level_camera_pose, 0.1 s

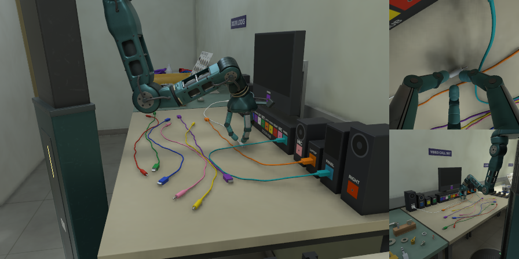R 152 325 923, 0 100 0, -73 0 -68, 21, tips 0 -19 152, 16 9 152, -16 10 153. Base. Camera 1210, -1 30 95, 100 3 0
R538581481500600500427500432021t500500500i500500500m500500500 B500500500

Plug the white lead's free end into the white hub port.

R538582481500600501427501431021
